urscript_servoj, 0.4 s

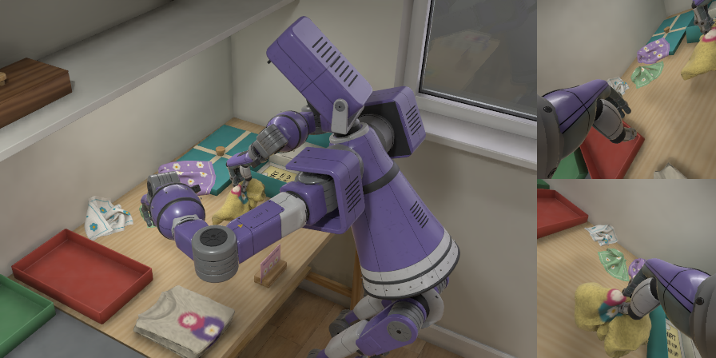R joints 92 27 -77 128 33 -106 86, 439 -10 165, 3 0 -100, 100 0 3, 4, tips 14 30 124, 21 49 125, 3 49 127, -13 47 121. L joints 104 81 -79 116 84 -53 6, 481 294 200, 1 0 -100, -87 49 -1, 30, tips 15 -24 124, 21 -69 126, 4 -69 125, -13 -69 122. Torso joints 424. Base. Camera -514 1322 1281, 45 -70 -55, -85 -53 0
servoj([1.6132, 0.4641, -1.3443, 2.2383, 0.5832, -1.8429, 1.5036]) # right
rq_move(245) # right
set_thumb([0.014, 0.030, 0.124]) # right
set_index([0.021, 0.049, 0.125]) # right
set_middle([0.003, 0.049, 0.127]) # right
set_ring([-0.013, 0.047, 0.121]) # right
servoj([1.8222, 1.4170, -1.3796, 2.0174, 1.4709, -0.9187, 0.1014]) # left
rq_move(175) # left
set_thumb([0.015, -0.024, 0.124]) # left
set_index([0.021, -0.069, 0.126]) # left
set_middle([0.004, -0.069, 0.125]) # left
set_ring([-0.013, -0.069, 0.122]) # left
set_torso([0.424])
set_base([0.000, 0.000, 0.0000])

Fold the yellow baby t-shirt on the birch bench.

servoj([1.5193, 0.4255, -1.4653, 2.1641, 0.4244, -1.7592, 1.5491]) # right
rq_move(255) # right
set_thumb([0.019, 0.065, 0.110]) # right
set_index([0.019, 0.029, 0.115]) # right
set_middle([0.005, 0.037, 0.120]) # right
servoj([1.8135, 1.4277, -1.3848, 2.0044, 1.4832, -0.9033, 0.0720]) # left
set_index([0.021, -0.070, 0.126]) # left
set_ring([-0.013, -0.070, 0.122]) # left
